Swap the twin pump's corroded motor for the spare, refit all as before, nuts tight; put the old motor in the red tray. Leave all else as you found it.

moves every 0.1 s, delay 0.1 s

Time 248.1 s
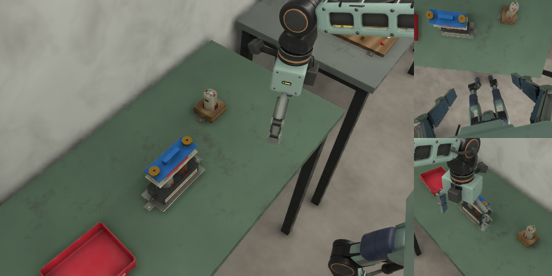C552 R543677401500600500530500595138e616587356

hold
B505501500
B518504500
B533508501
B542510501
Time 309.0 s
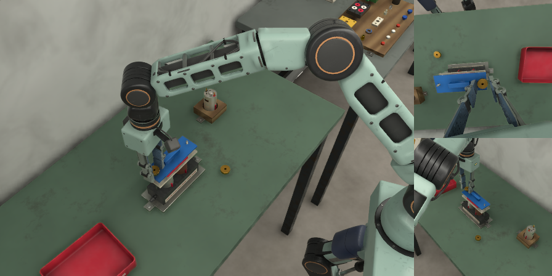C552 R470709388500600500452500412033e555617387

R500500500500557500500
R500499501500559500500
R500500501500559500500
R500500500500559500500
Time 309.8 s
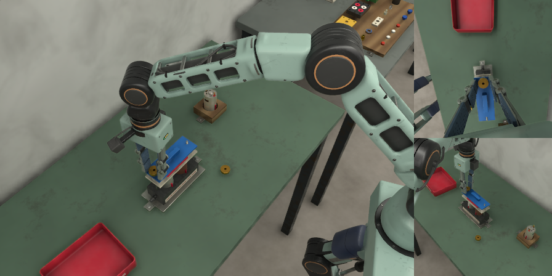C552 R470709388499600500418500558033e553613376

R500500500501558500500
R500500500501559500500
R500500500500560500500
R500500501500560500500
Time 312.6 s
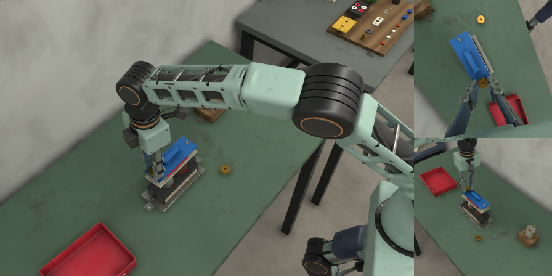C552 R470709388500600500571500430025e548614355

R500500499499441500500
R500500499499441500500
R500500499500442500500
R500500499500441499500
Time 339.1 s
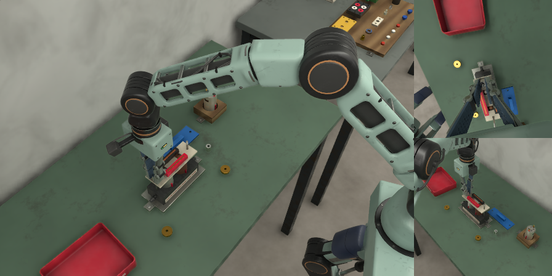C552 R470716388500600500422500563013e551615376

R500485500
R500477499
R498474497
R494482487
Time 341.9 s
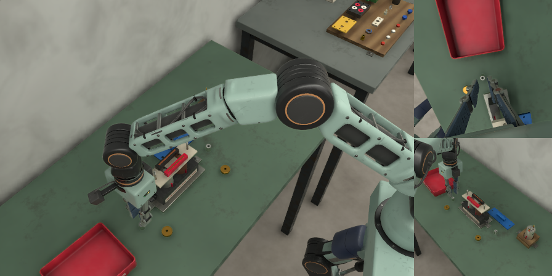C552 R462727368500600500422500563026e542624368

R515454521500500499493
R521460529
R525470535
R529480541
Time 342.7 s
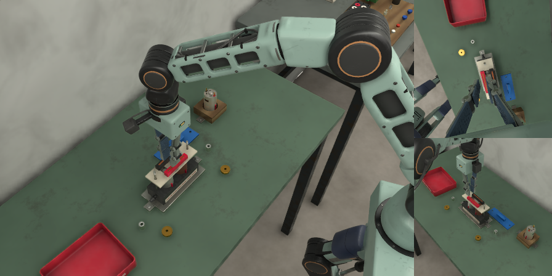C552 R481704395500600500422500563019e561606377

R503512504
R500507500
R501502500
hold
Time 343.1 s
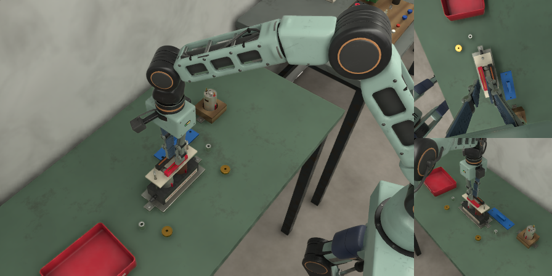C552 R483708398500600500422500563019e562606379

hold
hold
R500508501
R500516501
R500519501
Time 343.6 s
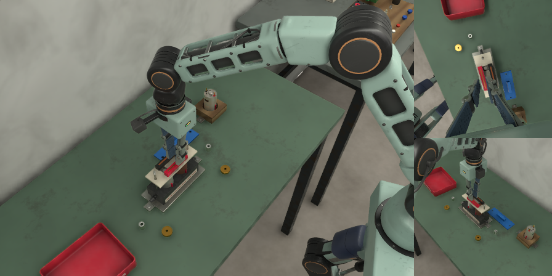C552 R483709398500600500422500563019e562606379

R500516501
R501510500
hold
R500500500
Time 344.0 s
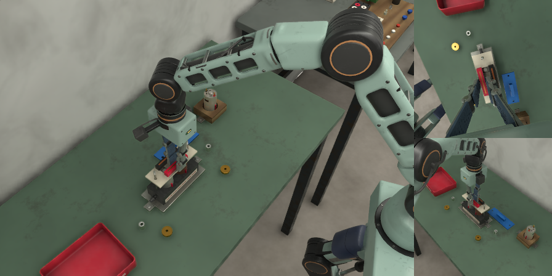C552 R483716398500600500422500563019e560608380

R500500500500500500488
hold
R500500500
hold
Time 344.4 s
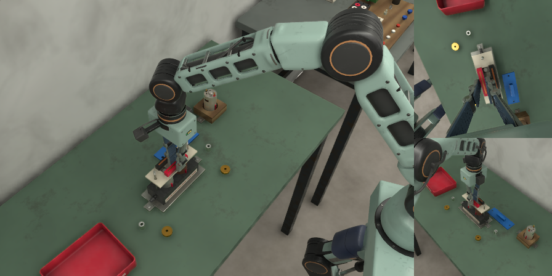C552 R483716398500600500422500563013e560608380

hold
hold
hold
hold
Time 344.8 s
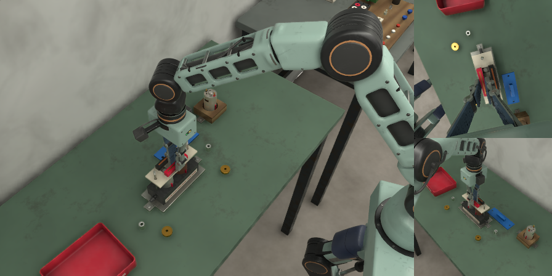C552 R483716398500600500422500563012e560608380

R500492500
R500483500
R501472500
R505473500
R518484502
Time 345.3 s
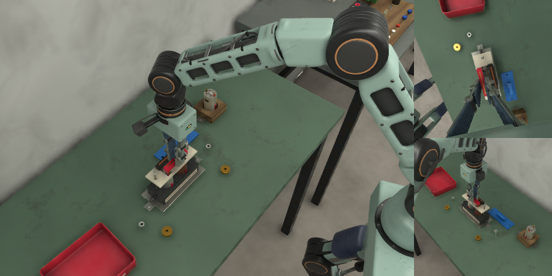C552 R483710398500600500422499563012e562606379

R534492504
R547498506
R553505506
R554512506
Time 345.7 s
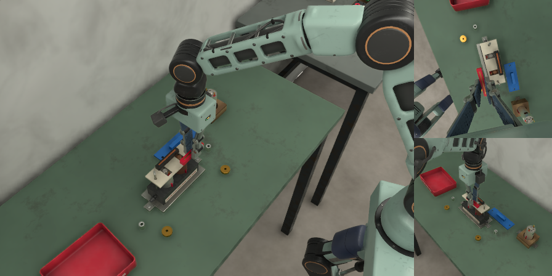C552 R496705400499600500422499563012e573598377

R551518506
R546528506
R541536505
R531543504
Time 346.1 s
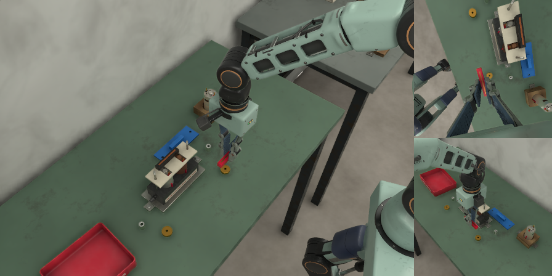C552 R519714403499600500422499563012e585593375

R522547503
R512545501
R505537500
R501525500
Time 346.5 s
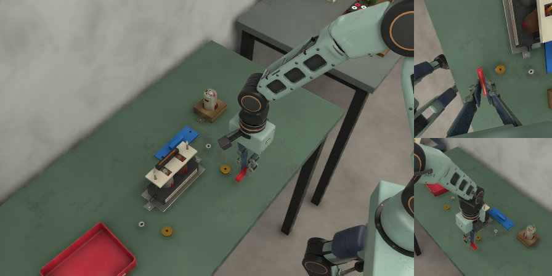C552 R529733404500600500422500563012e580596381

R500514500
R500505500
hold
hold
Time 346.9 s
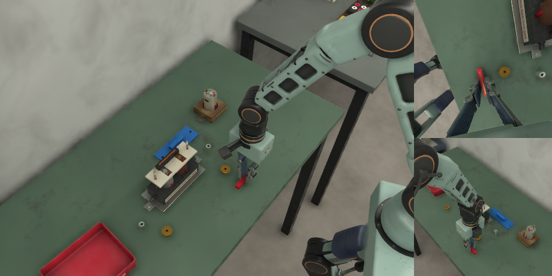C552 R529741404500600500422500563012e576599383

R501501500500500500512
hold
hold
hold
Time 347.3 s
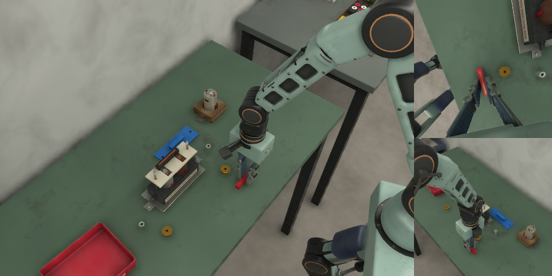C552 R529741404500600500422500562019e576599383

R499496500
R499488500
R498475500
R496461500
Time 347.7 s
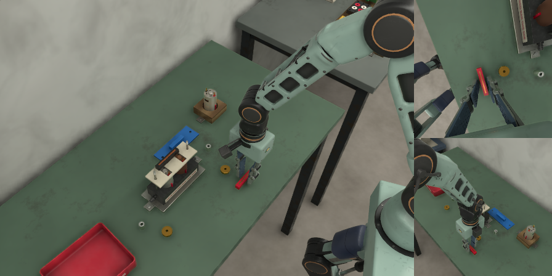C552 R529739404500600500422499563024e577598382

R489455500
R479454500
R468458499499500499503
R460466499
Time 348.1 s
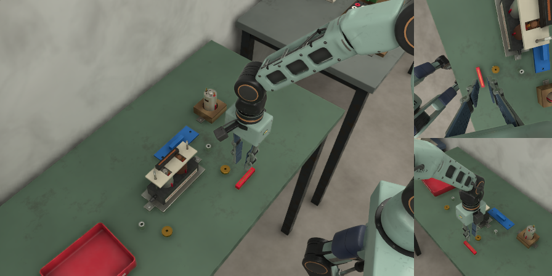C552 R524720404499600501422499562024e585593376

R453474499
R449481499
R447487499
R446493499
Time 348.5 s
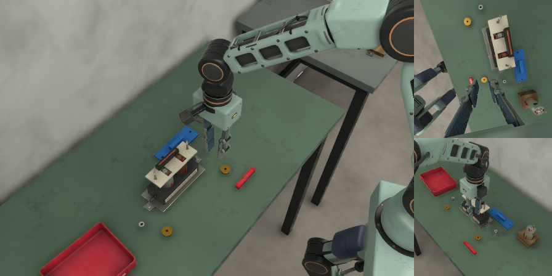C552 R505707403501600500422501563027e577596377

R448497499
R451500499
R462503499
R478507499
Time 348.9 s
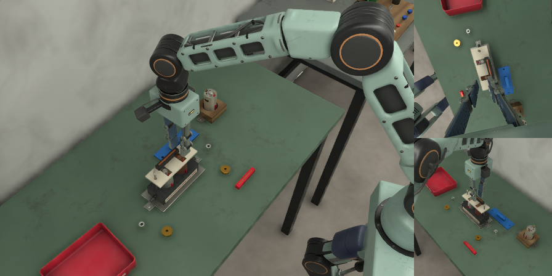C552 R482705403501600499422501563027e562607381

R492508500
R498504501
hold
R500501500
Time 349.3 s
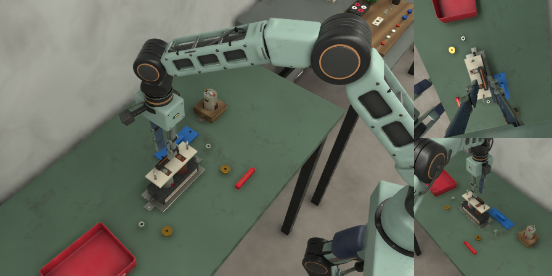C552 R476708402501600500422501563027e557612381

hold
hold
hold
R501508501
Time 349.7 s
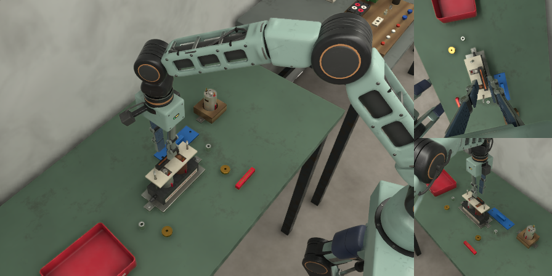C552 R476708402500600500422500563027e557612381

R501516501
R501519501
R500516500
R501509500
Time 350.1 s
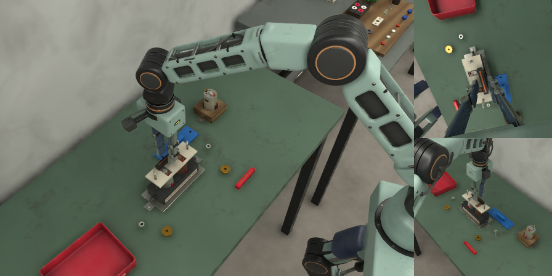C552 R477714403500600500422500563027e556613382

R500504500
hold
R500500500501500500480
hold
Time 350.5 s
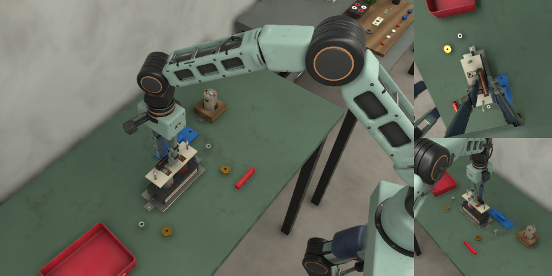C552 R477716403500600500422500563027e556614383

hold
hold
hold
hold
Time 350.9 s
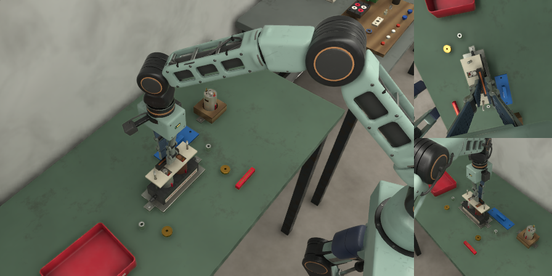C552 R477716403500600500422500563012e556614382

hold
hold
R500493500
R500485500
R500475500
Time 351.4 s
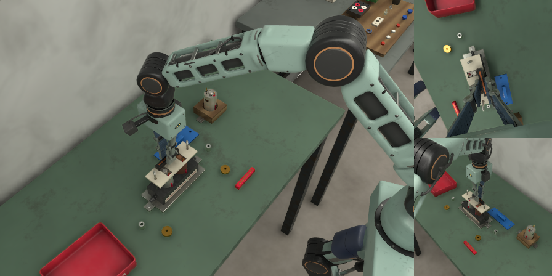C552 R477716403500600500422500563012e556613382

R499476500
R491482502
R481491504
R470507507
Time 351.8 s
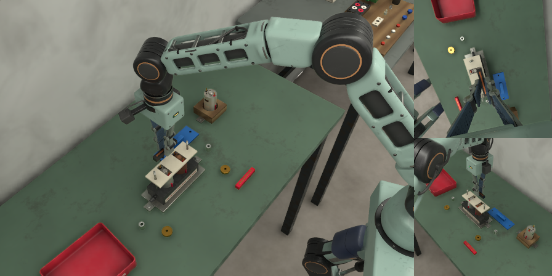C552 R475706403500600500422500563012e557612381

R463521509
R467535508
R476544506500499501500
R485550504
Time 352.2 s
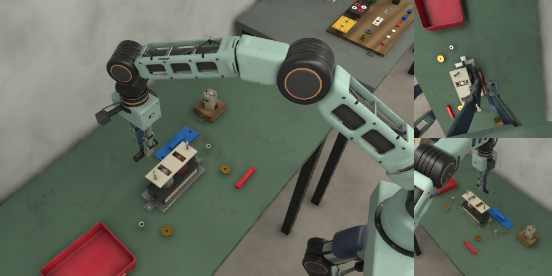C552 R462714406501600500422501563012e544628383

R490549503
R495544501
R498534500
R500522500
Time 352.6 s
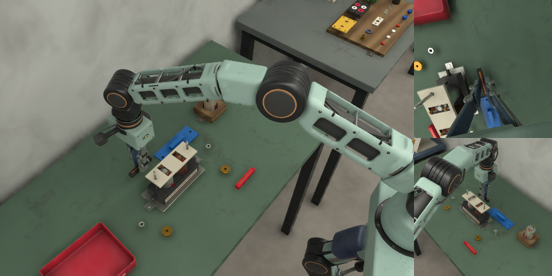C552 R457734407501600500422501562012e538641385

R500512500
hold
R501502500
hold
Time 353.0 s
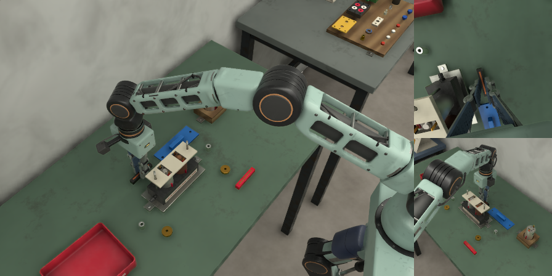C552 R456740407500600500422500562012e537643385

hold
R501502500500500500512
hold
hold
hold
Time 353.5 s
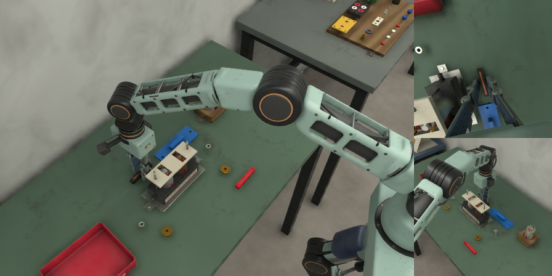C552 R457741407500600500422500562024e537643385

R500495500
R500487500
R500472500
R501457500
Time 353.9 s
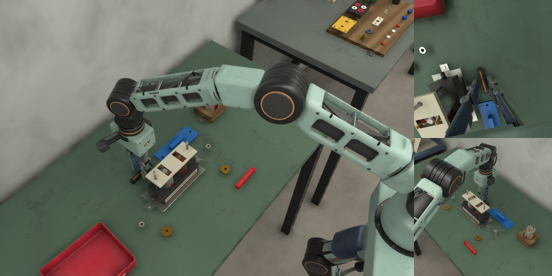C552 R457737407500600500422500562024e538642385

R504447499
R508444497
R517450494500500499540
R527459491500500499540
